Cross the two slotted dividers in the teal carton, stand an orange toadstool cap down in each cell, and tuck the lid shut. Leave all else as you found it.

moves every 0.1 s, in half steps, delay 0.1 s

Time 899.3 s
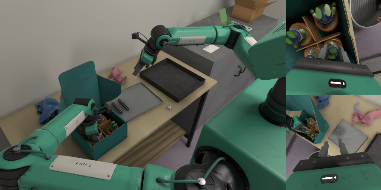C542 R497652455453588503511502599035e613610477 L456707400514599504522500403035e433618312

hold
L501498499500500500504
hold
hold
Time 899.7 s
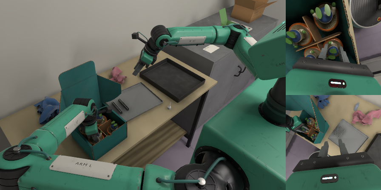C542 R497652455453588503511502599035e613610477 L456707400514599504522500403038e433618312

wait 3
L503498500500500500503
hold
L501494499
L500488497
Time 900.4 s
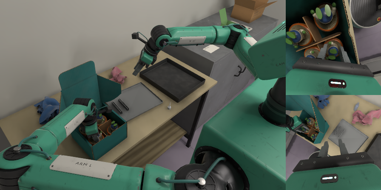C542 R497652455453588503511502599035e613610477 L456707400514599504522500403041e433618312

L500482497
L500480497
L499474499
L496464499
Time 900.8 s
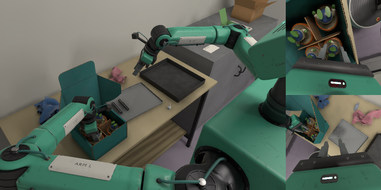C542 R497652455453588503511502599035e613610477 L456703400514599504522500403041e433616311

L499462499500504500500
L506466503500512500500
L514472509500522500500e503484520
L520478514500530500500
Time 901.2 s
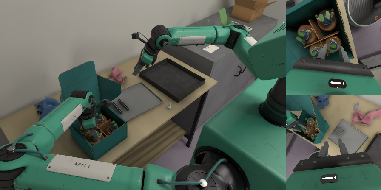C542 R497652455453588503511502599035e613610477 L457696400514599502513500401041e433612311

L524484516500534500500
L525486517500538500500
L525486517500538500500
L525488517500536500500
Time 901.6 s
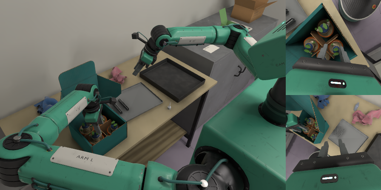C542 R497652456453588503511502599035e613610477 L462693404515599498486500401041e434611317

L524490516499538501500
L524492516499538501500
L524494516500536500500
L524498516500536500500
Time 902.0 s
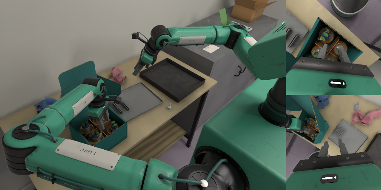C542 R497652456453588503511502599035e613610477 L467692408513599494459500409041e436611324

L523500514500538500500
L523500514500538500500e511498537
L523500514500536500500
L524500516500536500500
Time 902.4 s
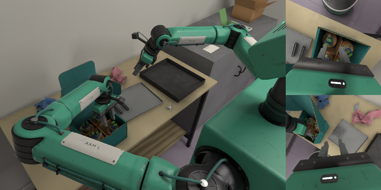C542 R497652456453588503511502599035e613610477 L471692412511599490435499424041e439611331

L520508511500532500500
L516514507500522500500
L508514503500512500500
L503508500
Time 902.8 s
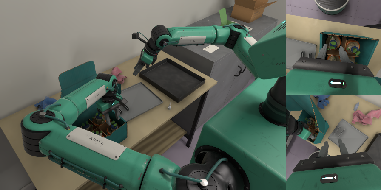C542 R497652456453588503511502599035e613610477 L474695414509599487422499437041e441613335

hold
L501498499500500500500
hold
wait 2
L500504497501500499497
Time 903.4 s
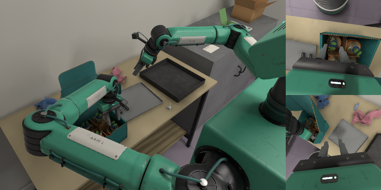C542 R497652456453588503511502599035e613610477 L475695414509599487422499437041e441613336

L499512496501500499496
L499514496
L500514494
L503516494
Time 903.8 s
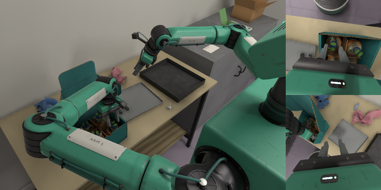C542 R497652456453588503511502599035e613610477 L474698414510599488422500437037e441615335

L503518494
L503516497501500501500
L503514497
L503514497
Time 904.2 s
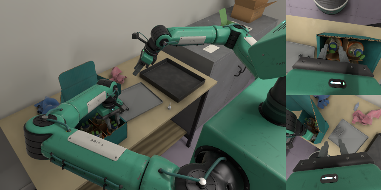C542 R497652456453588503511502599035e613610477 L475702413510599488422500437037e441617335

L501516496
L503516494
L504514496
L503508497
